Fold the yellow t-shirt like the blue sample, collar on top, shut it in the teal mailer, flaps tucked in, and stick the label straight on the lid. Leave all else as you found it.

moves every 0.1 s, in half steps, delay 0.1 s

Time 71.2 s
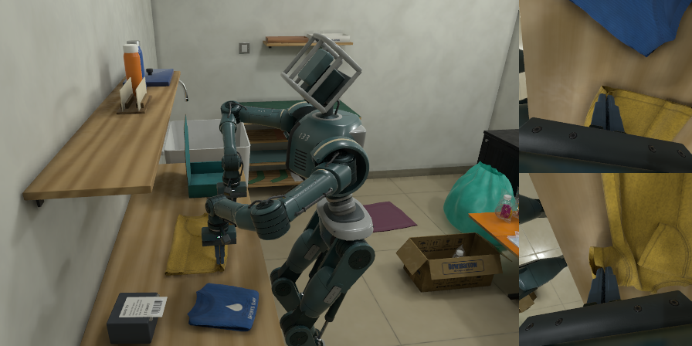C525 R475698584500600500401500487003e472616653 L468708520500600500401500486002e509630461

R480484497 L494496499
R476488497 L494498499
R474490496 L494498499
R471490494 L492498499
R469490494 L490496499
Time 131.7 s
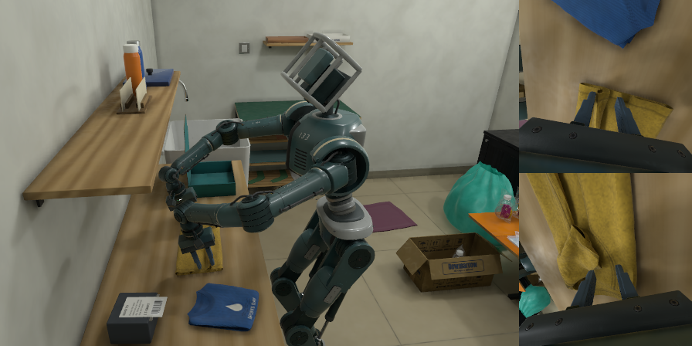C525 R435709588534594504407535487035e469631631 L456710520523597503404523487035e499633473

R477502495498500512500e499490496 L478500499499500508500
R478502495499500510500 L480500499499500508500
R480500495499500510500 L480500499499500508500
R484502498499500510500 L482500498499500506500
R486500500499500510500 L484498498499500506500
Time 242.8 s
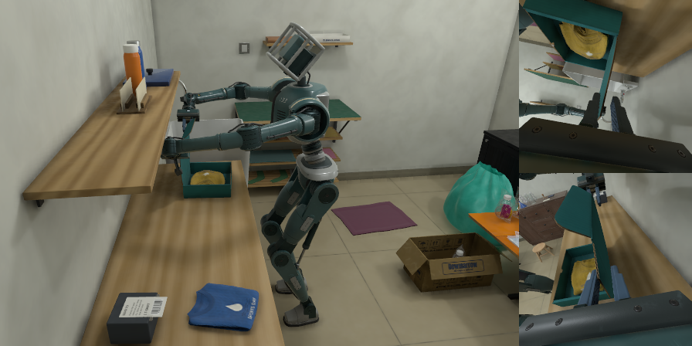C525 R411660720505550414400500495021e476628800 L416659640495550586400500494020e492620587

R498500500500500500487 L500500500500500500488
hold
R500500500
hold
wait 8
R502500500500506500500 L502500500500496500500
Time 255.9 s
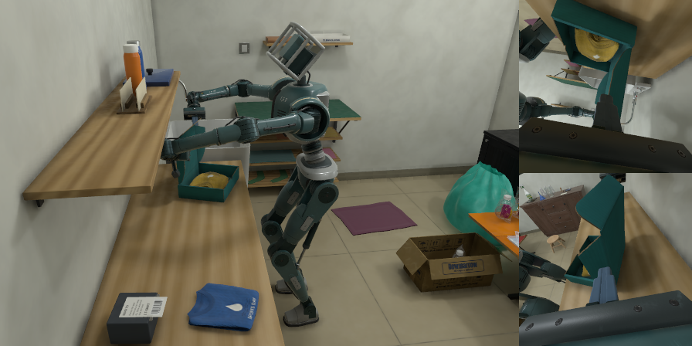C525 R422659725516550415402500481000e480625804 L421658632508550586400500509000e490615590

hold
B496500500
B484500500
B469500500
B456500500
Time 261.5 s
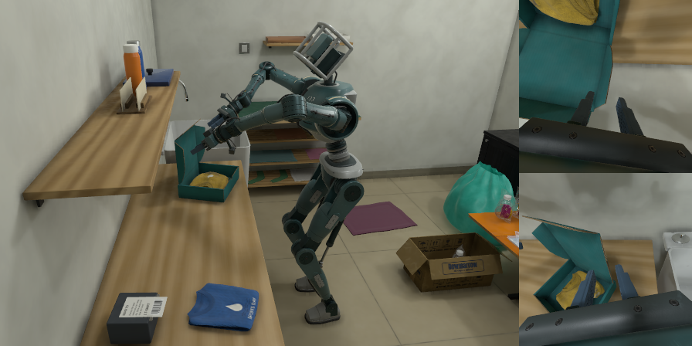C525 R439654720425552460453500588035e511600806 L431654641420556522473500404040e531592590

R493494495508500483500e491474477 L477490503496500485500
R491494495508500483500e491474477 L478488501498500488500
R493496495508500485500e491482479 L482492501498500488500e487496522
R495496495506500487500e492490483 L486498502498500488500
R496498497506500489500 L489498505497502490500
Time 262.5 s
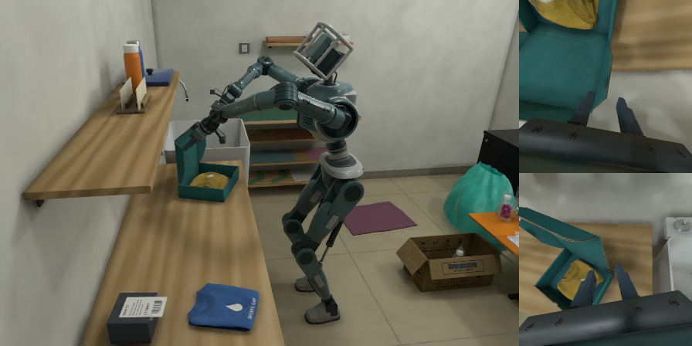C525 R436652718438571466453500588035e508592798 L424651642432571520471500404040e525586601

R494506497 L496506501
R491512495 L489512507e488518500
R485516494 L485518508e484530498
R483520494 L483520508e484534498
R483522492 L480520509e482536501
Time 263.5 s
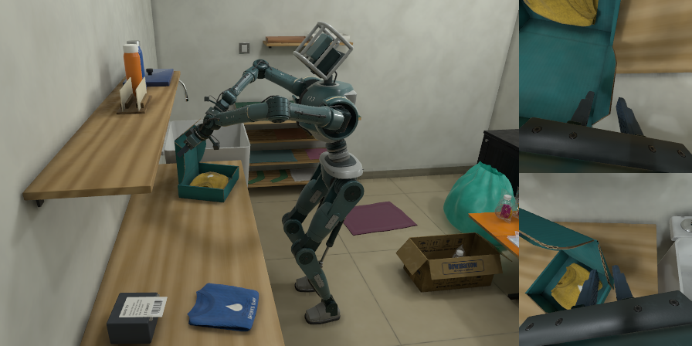C525 R429660715438571467453500588025e502595792 L417659646432571520471500404040e518599602

L496504501e494512501
R500500498500502500500 Le498504500
R500498498500504500500
R500500498500504500500 L500500500500500500485
R500500500500506500500 L500500502
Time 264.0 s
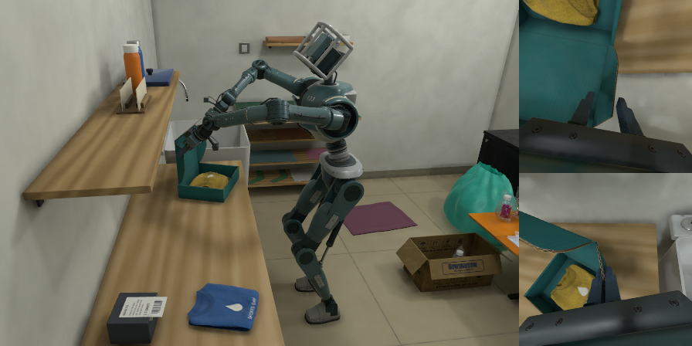C525 R429661714437571468455500589003e501596791 L416660646432571521471500404040e518601602

R500500500500506500500 L501500504
R500500498500506500500 L503500505
R502498498500508500500 L503500507500500500488
R502498498500508500500 L503500508
R501500496500508500500 L501500508
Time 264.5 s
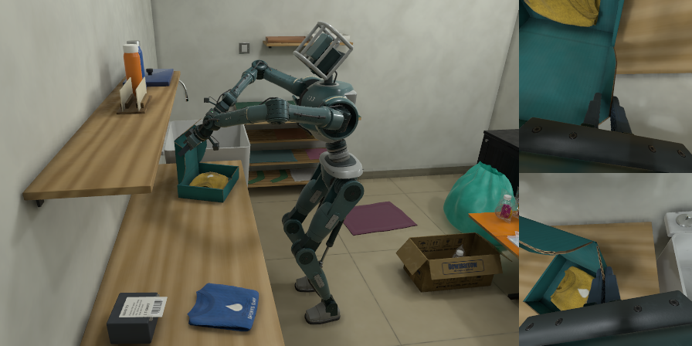C525 R429661714435571472461501592002e501596790 L416660647432571520471500404013e518601603

R501500496500510500500 L501500506
R501500496500510502500 L501500506500500500487
R501500496500510502500 L501500506
R501498496500510500500 L501498504
R500498498500510500500 L502498502
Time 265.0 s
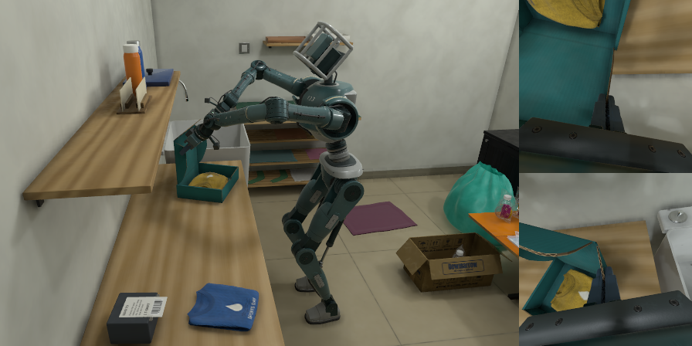C525 R429661713433571478470500595002e499596787 L416660649432571520471500404003e517600604

R500500498500508500500
R502502498500508500500 L501500504
R500500498500506500500
R500500498
hold
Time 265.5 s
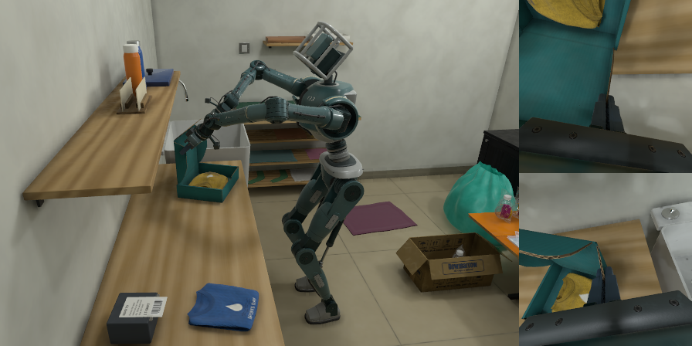C525 R429661713431571483477500597002e498596785 L417660649432571520472500404002e517600604

R500500498500500500500
hold
hold
R498500498500500500500 L502500502500498500500
R496500497500502500500 L504500503500494500500
R494500497500504500500 L506500503500492500500e500500500
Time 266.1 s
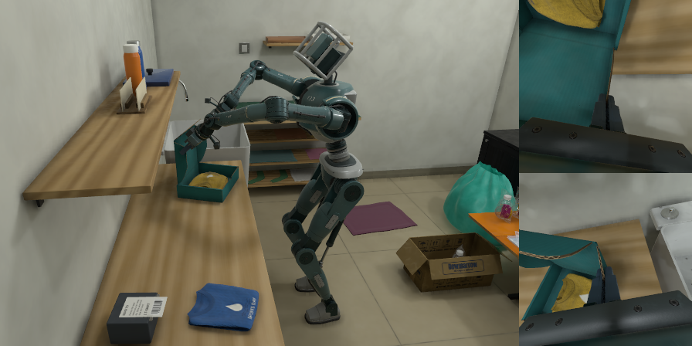C525 R429661713431571484478500598002e498595784 L417660649432571519473500404002e517600604

R494500497500504500500 L506500503500492500500e501506496
R492500497500506500500 L508500503500490500500
R492498497500506500500 L508498503500490500500
R492498497500506500500 L508500503500488500500
R491500495500506500500 L508500503500488500500e499496504
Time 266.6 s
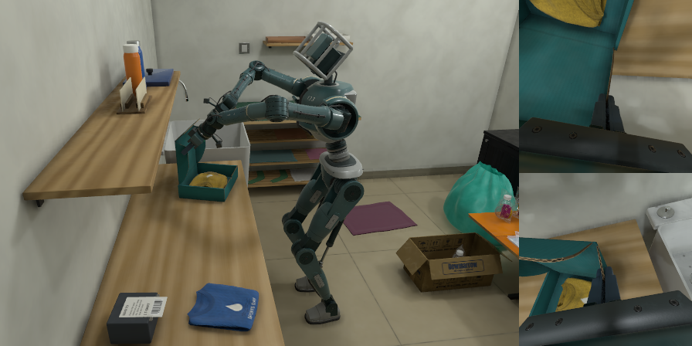C525 R427661712431571488483500599002e497596782 L418660649431571512483500401002e517599604

R490500497500506500500 L510500503500486500500e498502502
R490498497500508500500 L509500505500486500500e498504502
R490500497500508500500 L509500505500486500500
R491500495500508500500 L510500503500486500500
R491500495500508500500 L509500505500486500500
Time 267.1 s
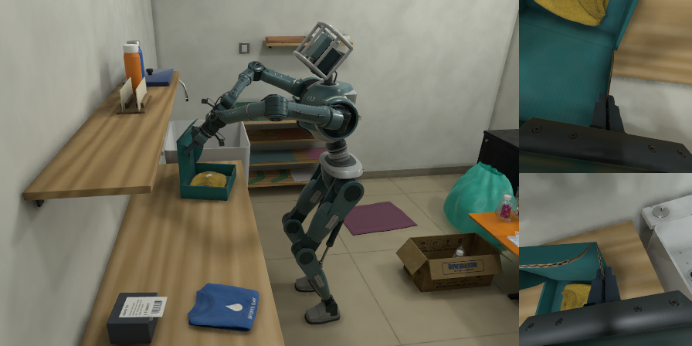C525 R425661712430571493491500600002e496596778 L421660650430571502497500400002e517598605

R489498494500508502500 L509500505500486500500
R489500494500506502500 L507500505500486500500
R489498494500506500500 L507498505500486500500
R491498495500508500500 L507498505500486500500
R493498495500508500500 L507500505500486500500
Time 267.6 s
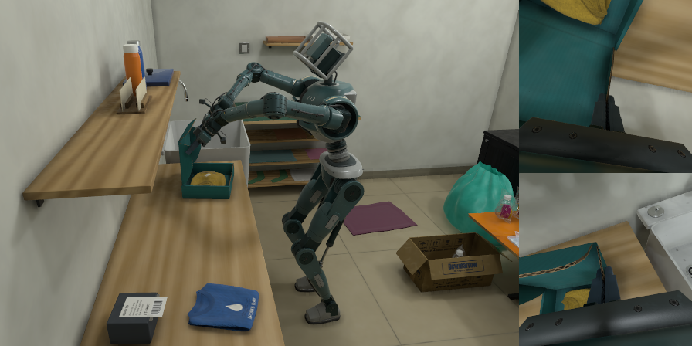C525 R422661711430571499499500600002e494596773 L423660650430571492512500401002e516597608

R493500495500506500500 L507500505500488500500
R491500495500506500500 L507500505500490500500
R493500495 L505500505500490500500
R493498495500504502500 L505500505500490500500
R495498495500504502500 L505500505500492500500
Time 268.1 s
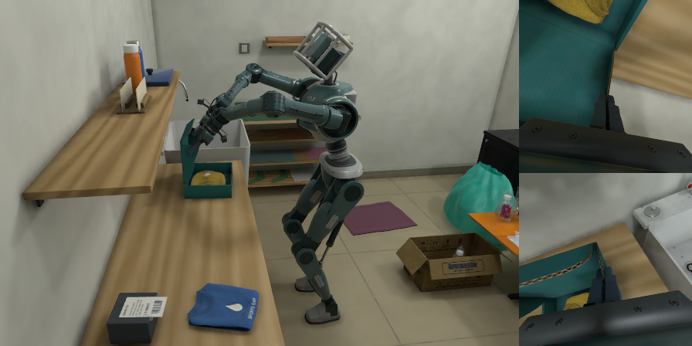C525 R420661710430571503505500600002e493597770 L424660651431571484523500403002e514596611

R495498495500504500500 L503500505500494500500
hold
hold
hold
R504500499499500504500 L505500505500500502500
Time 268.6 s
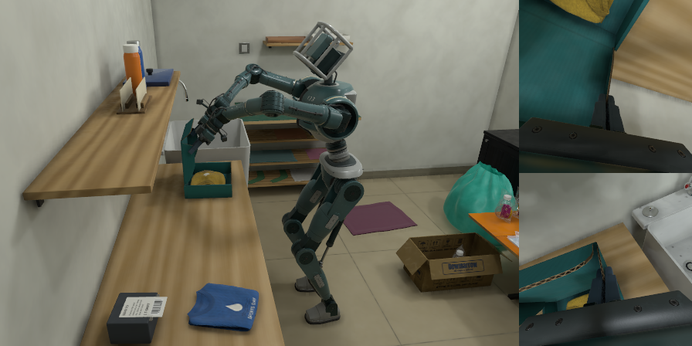C525 R419661709430571505508500600002e492597768 L425660651432571481528500404002e514596613

R510502499499498508500 L509502505499500506500
R512502500499498510500 L514502504499502508500
R512502498499498510500 L514502504499502508500
R512502498501500510500 L514504504499500508500
R514504500501500510500 L514504504499500508500e504492499
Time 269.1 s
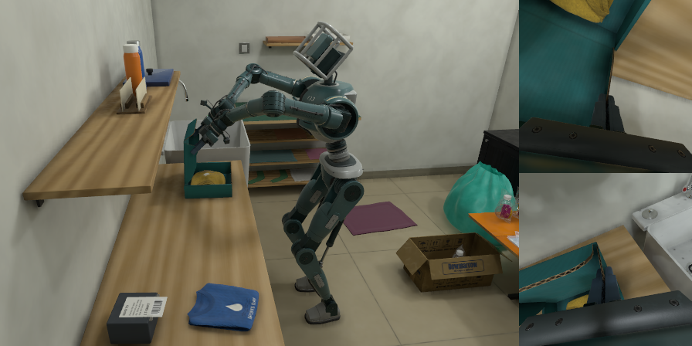C525 R421661710426567505507501600002e493597769 L427660651428566480528501404002e515596611

R516504500500498512500 L516504504499502510500
R516504500498498512500 L518504505499502510500
R516506500498500514500 L518504505499502510500
R518506501500500514500 L518506505498502512500
R518508501500498514500 L520508505498502512500
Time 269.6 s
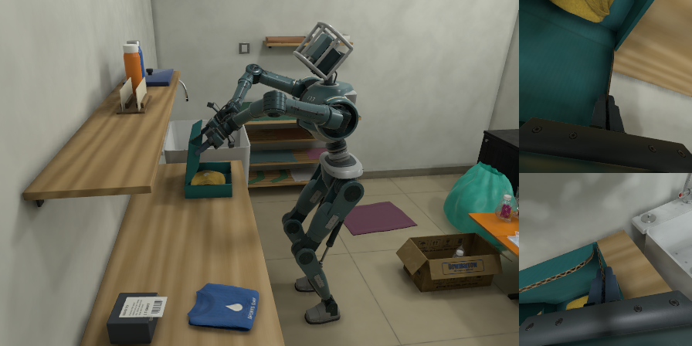C525 R425663710419558504508503600002e493598771 L432662652421557479528503404002e515595610

R518508501500498516500 L520508505498500514500e500518488
R520510501500500516500 L520508505498500514500e498526488
R520510501498500516500 L520510505498502514500e498526488
R520512501500500516500 L520510505498502514500e497522492
R520512501499500518500 L521510505498500516500
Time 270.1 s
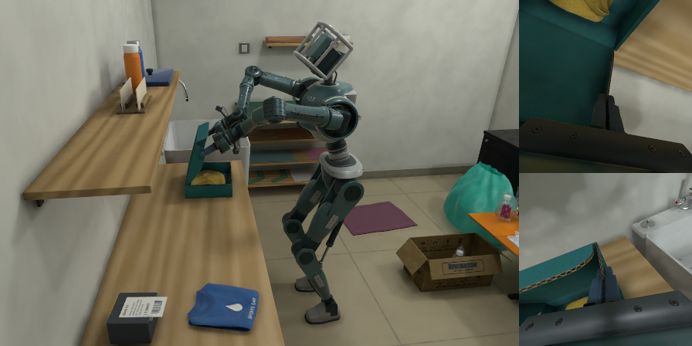C525 R430665711412547504507505600002e492601772 L437664652414546478527506404002e515601607

R520514501499498518500 L521512505498500516500
R520516501499498518500e494530499 L520514505498502516500
R520516501499500518500e493536503 L520514505498502514500
R520516501497500518500e494540499 L519512507498502516500e494532497
R520514501499500518500e494540497 L519512507498502516500e494540497
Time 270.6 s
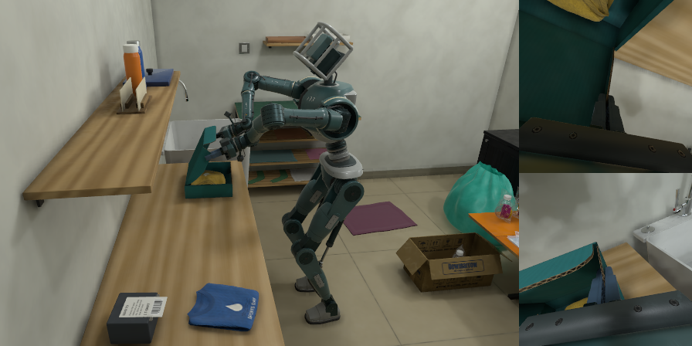C525 R436668711405532503506508600002e491607771 L442667653408531478526508404002e514607607

R520516499499500518500e494542497 L520516505498502516500e496540497
R518518499499500518500e497544495 L518516505498502516500e496542499
R518518499499498518500e497542492 L517516506498500516500e496542501
R518518501499498518500 L517516506498500516500
R516518500499500518500e497518492 L517516506498502516500e500540502
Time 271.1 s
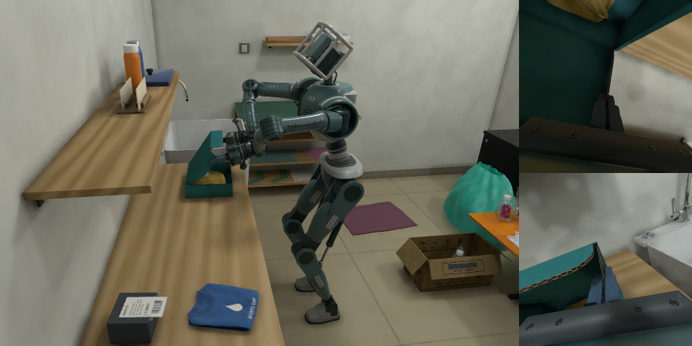C525 R440672712401517502504510599002e490618771 L447671653404516477525510404002e513618606

R516518498500500516500e501548496 L515516506498502514500e502544500
R514518498500500516500e504556503 L514516504498502514500e505544497
R514520500500500516500e505548497 L513516506498502514500e502538502
R514518500500500516500e503542492 L513516506498502514500e503536505
R512518500500500516500e505540495 L511516506498502514500e504536503
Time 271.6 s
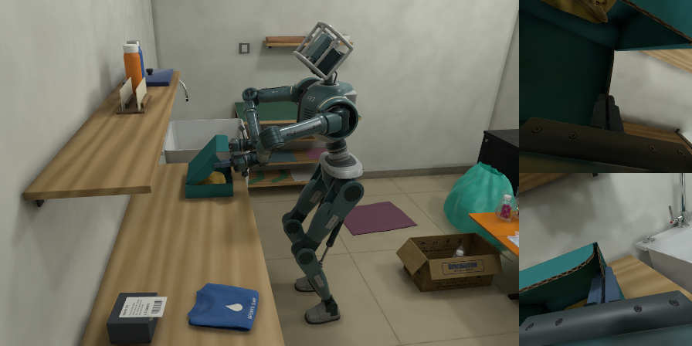C525 R444677712400503502503513599002e490629770 L451676653403502476524512404002e513629607

R512518498500500514500e505538495 L511516506498502512500e506536503
R510516497501498510500e506532499 L511514506499502508500e506528501
R510516497499498506500e508526503 L511514506501504504500e507522495
R510516499500498502500e507524505 L509514505e509522491
R508518499e507522507 L507514505e512520490
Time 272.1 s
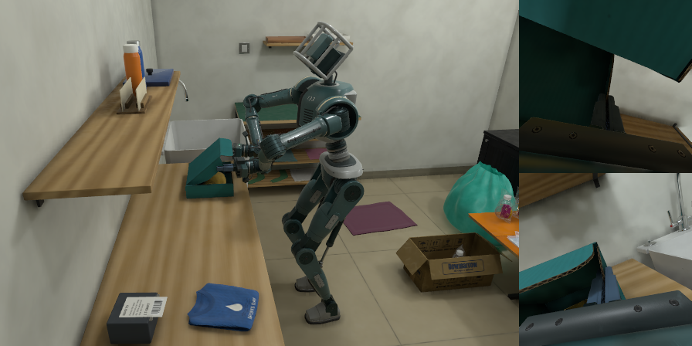C525 R447680712400493502501514599002e492638770 L453680654403492477522514403003e515638607

R508520499501498496500e509520509 L505514507501504496500e509518491
R508522499e508520511 L505514507e509516491
R508522499499496494500e508520511 L505514507503506496500e512516490
R506520499e508516511 L505512507e509514491
Re505512507 Le507508495
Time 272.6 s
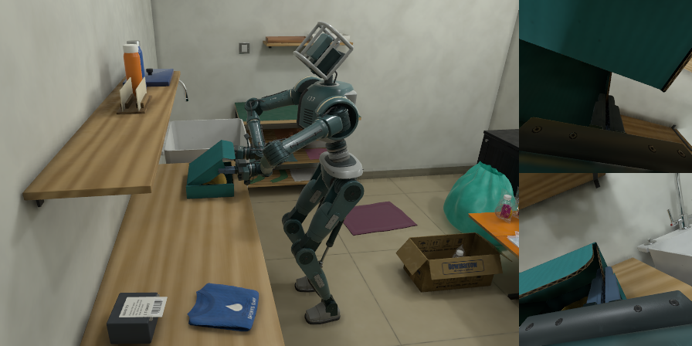C525 R448683712400491501500515599003e494643771 L455683654403493478521515403003e517643605

hold
R502510498
hold
R502510498501498494514
R502508498
Re505508509
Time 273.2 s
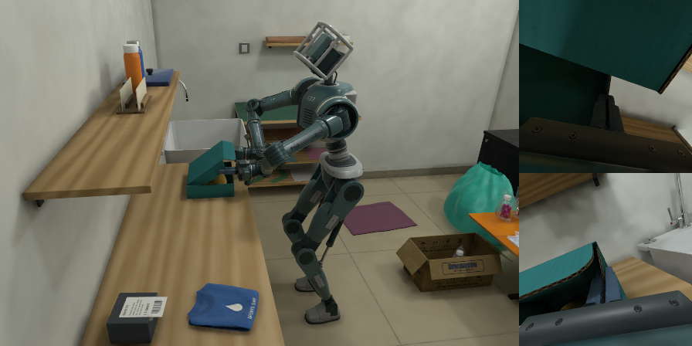C525 R449684712400493500499515599009e494645772 L455683654403493478521515403003e518645605

R500498500500500498500
R502496500e507510511
R504494501502500498500e508510513
R510498501505498497500e508508515
R518498503507498497500e510510518
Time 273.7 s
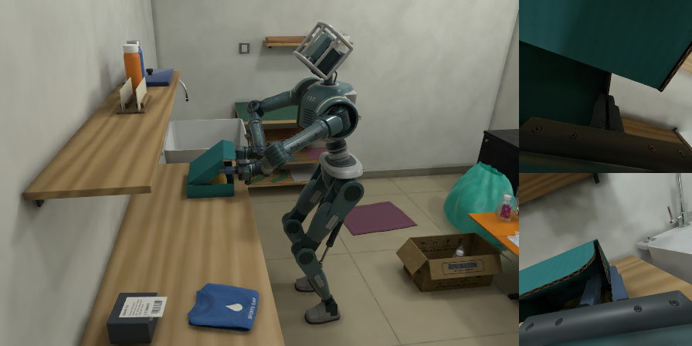C525 R450683712400495500499513599017e496647775 L455683655402494479519515403002e518644604

R526498502509498495500e508508515
R532500503509498491500
R534502505512498490500e508504517
R534500505514498490500e513512522
R534500505512496490516
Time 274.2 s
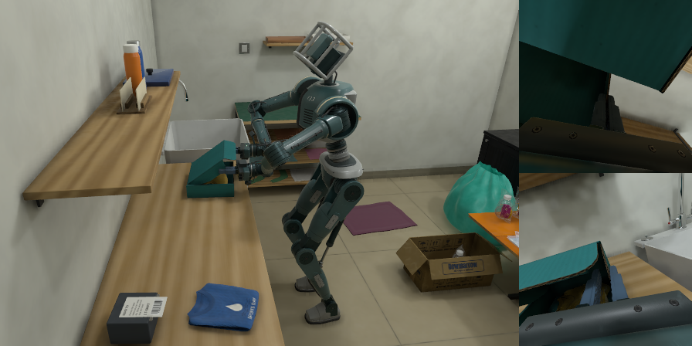C525 R457683713400502498498504600017e498648779 L455683655402494480519515403002e518644604

R532498505504498488500
R530498504494498487500
R531498508490500486500
R533496509490500484500
R533494509488500482500
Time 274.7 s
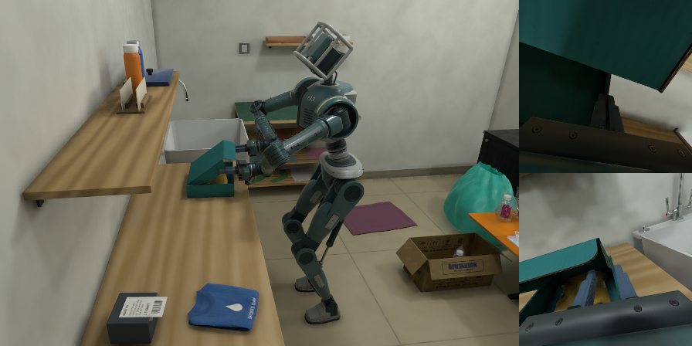C525 R466682715401514496497506600033e500649784 L455683655402494480519515403002e518644604

R531492508486500482500
R527492508486500482500
R523492505487500480500
R520492503487498480500
R514490502487500480500
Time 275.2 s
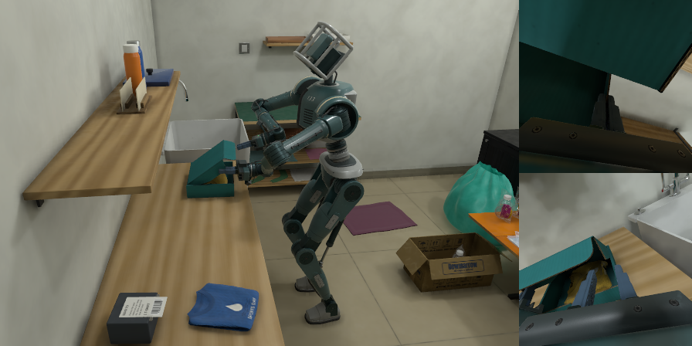C525 R474680717405531492499519598033e503648790 L455683655402494480519515403002e518644604

R506486501484504482500
R501482496482510481500
R499478494480514481500e491490493
R501474492478514481500
R499472490478514481500
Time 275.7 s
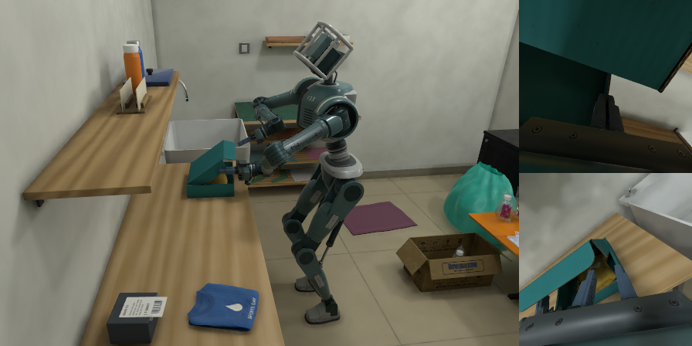C525 R475675716412546493511535593033e503646792 L455683655402494480519515403002e518644604

R500472488478514481500
R498470486477514479500
R498472484477514479500
R499474482478516481500
R499478482478516481500
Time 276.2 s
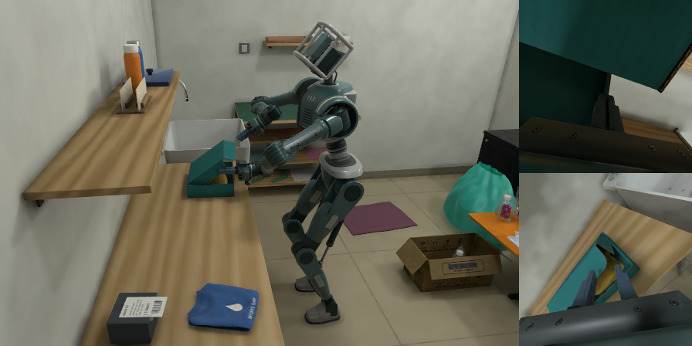C525 R475668713420560493529548583033e501645788 L455683655402494480519515403002e518644604

R497484481478514481500
R496490483478514481500
R494494483480518483500
R492496483484522486500e485492476
R489498480486522488500e481480475
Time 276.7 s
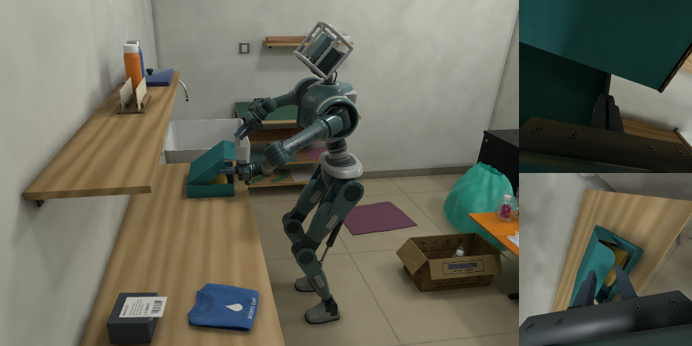C525 R474664708432573491552557564033e499647783 L455683655402494480519515403002e518644604

R483498479486524488500e483478477
R481500479484524488500e485476478
R479500477484522488500e487476480
R477498477484522488500e487474478
R475498476486522488500e488476482
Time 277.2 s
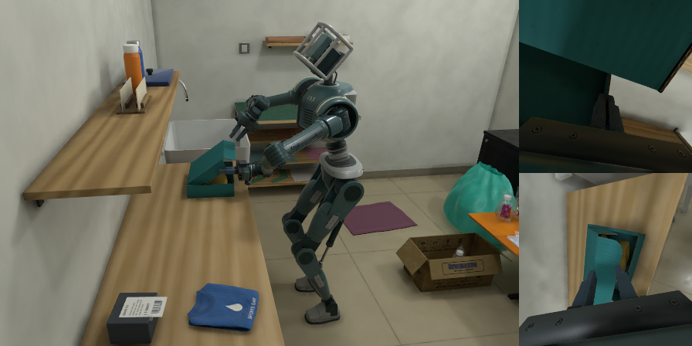C525 R469664702440579495571557541033e494641776 L455683655402494480519515403002e518644604

R477500477486522488500e489476480
R477500479485520490500
R479498479487518490500
R480500481489518490500
R484500482489516492500
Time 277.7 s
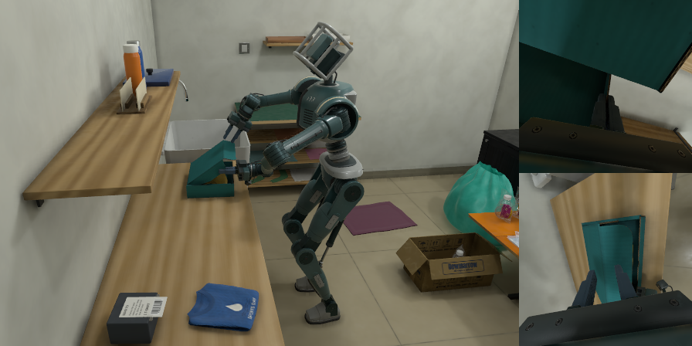C525 R463663696447585495583553519033e492637770 L455683655402494480519515403002e518644604

R486500486491512493500
R491500493495506495500
hold
hold
R502504500
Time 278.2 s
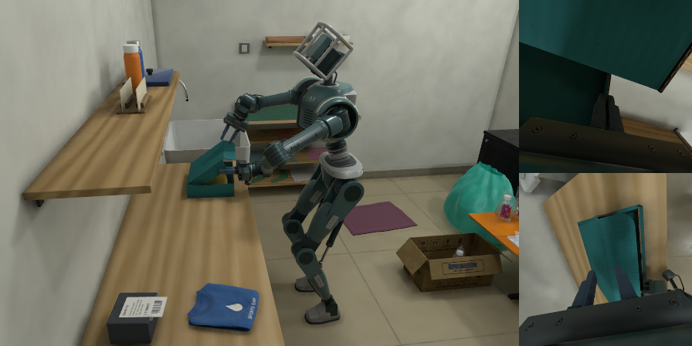C525 R460663693451587494586550510033e491638767 L455683655402494480519515403002e518644604

R502508500500502502500
R502512502
R502514502500502500500
R502514502
R502514502
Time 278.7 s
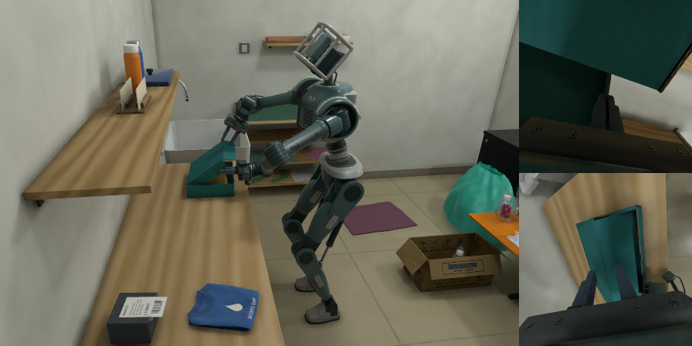C525 R461666694450587495586550508033e491639767 L455683655402494480519515403002e518644604

R502510502500502500500
R502506500 L500502498500498500514
hold
Le507508495
R500500500 L500500500
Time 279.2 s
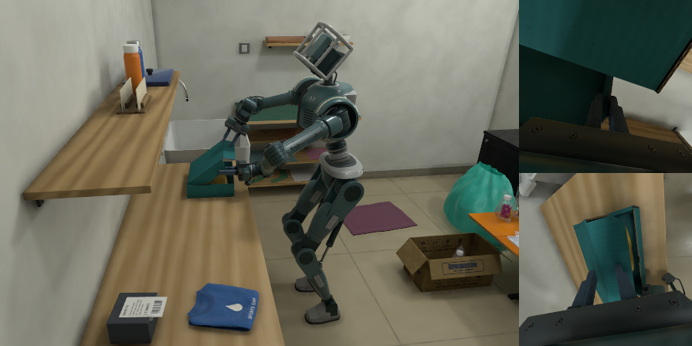C525 R461668694450587496586550508033e492640768 L455683654402494479520515403016e518645604

L500500498e512512490
L506498499498500498500
L514498500497500495500
L522496503495500495500
L530498502493498493500e509508491
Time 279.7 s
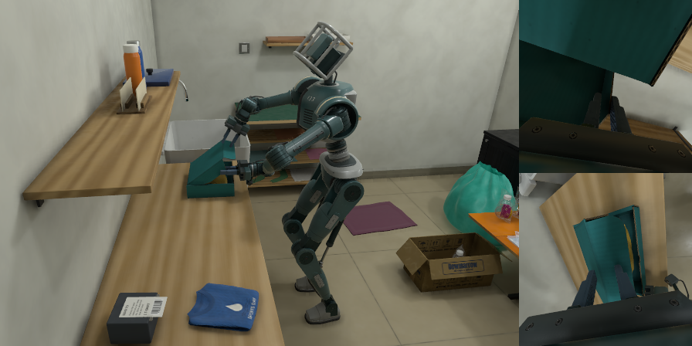C525 R461668694450587495586550508033e492640768 L457683654402496479520513403017e520647602

L536496501491496491500e516516486
L536496499492496489500
L534496501490498486500
L533494499490498486500
L529494494496500485500
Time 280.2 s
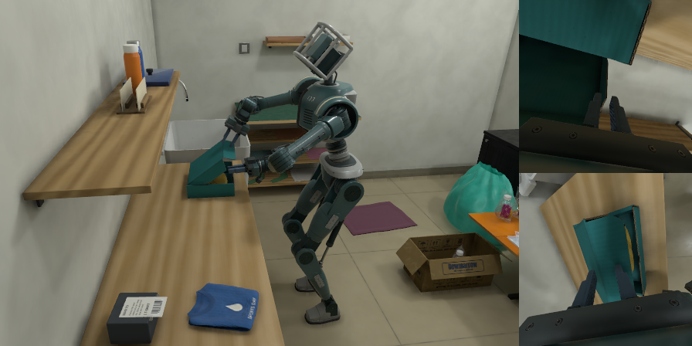C525 R461668694450587495586550508033e492640768 L467682654403504477523502403016e523648600

L526494490502502484500
L525494483503504480500
L525492477503506478500
L524490473505506479500
L522490471505504477500
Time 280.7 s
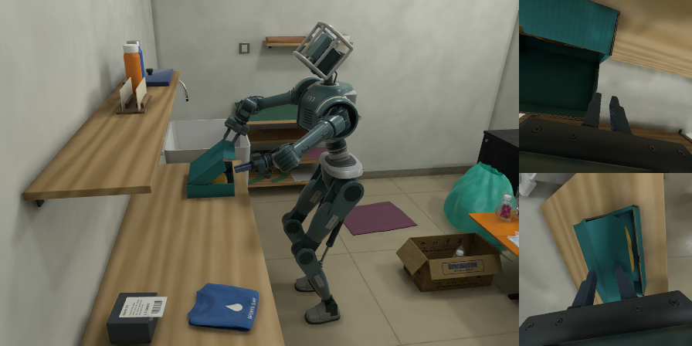C525 R461668694450587495586550508033e492640768 L474680650404522480520499402016e527643592

L520490471506504475500
L516490470505506477500
R500502500 L512488473503506476500
R500504500 L507488479503506476540
R500506500 L501488482505504477540
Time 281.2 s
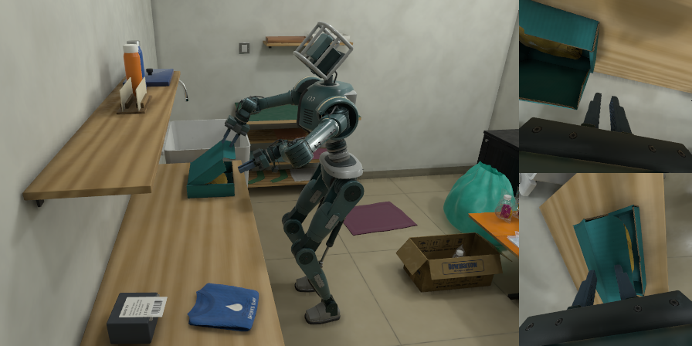C525 R461668694450587495586550508033e492640768 L479677642411544487515500401016e537633579

R502508500 L496486483503500476540
R504510501 L490484486503500476540
R504510501 L484484488503500476540
R504512501 L480484487503498476540
R504514501e502504502 L477482489503500476535e498462502
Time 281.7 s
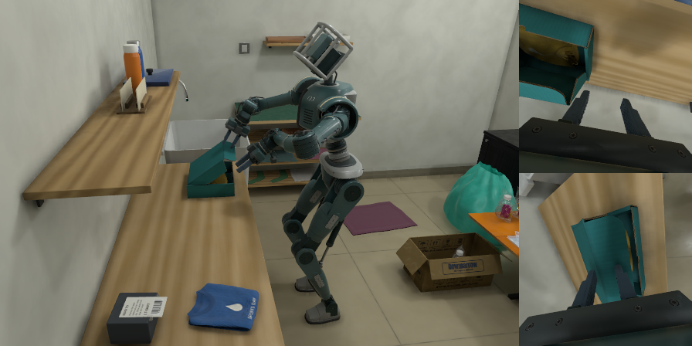C525 R462670694450586495586550508033e492641768 L477673638423563489514500401060e542623575

R504514501e502506502 L473480490503500476500
R504514501 L471480490504500474500
R506514501 L469480492504500474500
R504514501 L469480492503500476500
R504514501 L469480494503500478500
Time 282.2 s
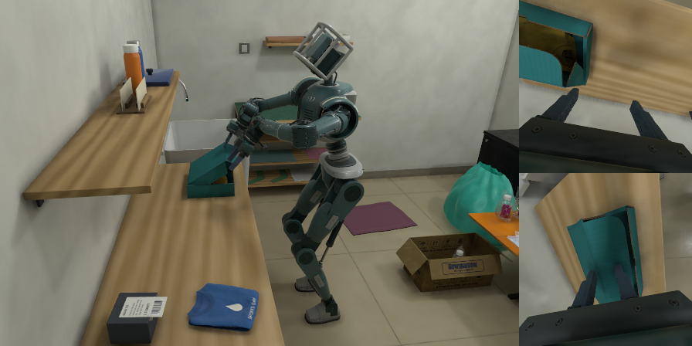C525 R464674694450587495586550508033e493643769 L469667636440579492514500401090e541614576

R506514501 L469480494501500478500
R506514501 L469482494501500478500
R504514501 L471482494503500480500
R502512500 L473484494503498482500
R502510500 L475484494502500484500
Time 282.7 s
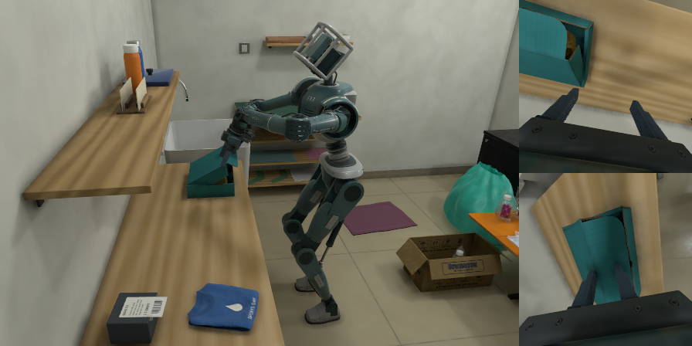C525 R465677694450587495586550508033e494645769 L460662634457590494514500401090e535610581

R502510500 L479486495502500486500
R502510500 L484488496502500488500
L490494497
R500502500
hold
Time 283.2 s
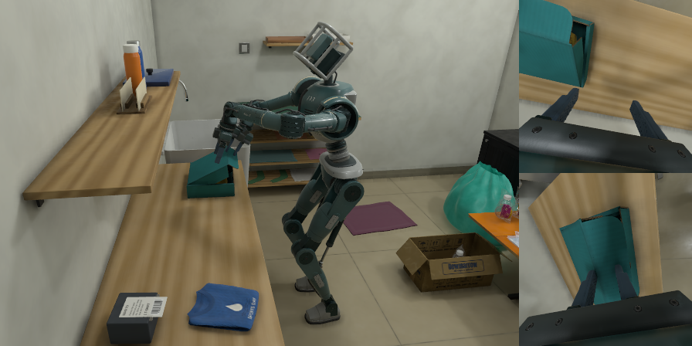C525 R466679694450587495586550508033e494646770 L456659633466594495513500401090e530608585

L500500500
hold
R502500500 B501500500
R508500501 B504500500
R512502502 B506500500
R514502502 B508500500
R518502503 B510500500
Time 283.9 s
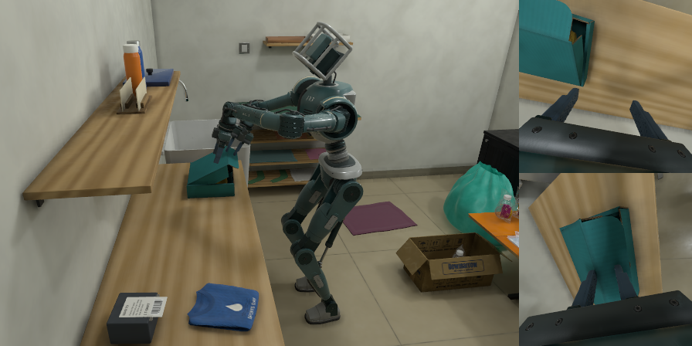C525 R466679694450587495586550508033e493646770 L455659633466594495514500401090e529608585

R522502503 B512500500
R524502503 B513500500
R526502504 B514500500
R528500504 B515500500
R530502504 B515500500
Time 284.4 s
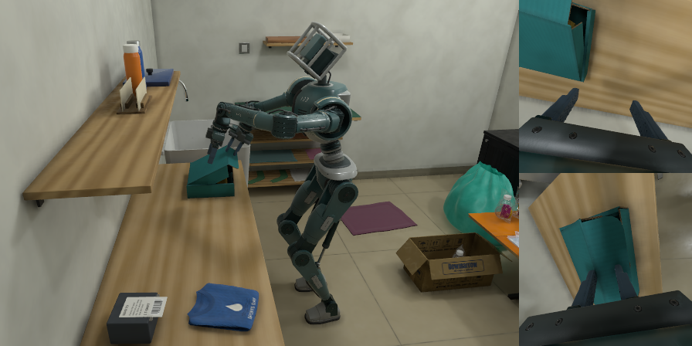C525 R466679694450587495586550508033e487648769 L448659632466594495514500401090e522608584

R530502504 B515500500
R530502504 B515500500
R528500504 B514500500
R524500503 B513500500
R520500503 B511500500
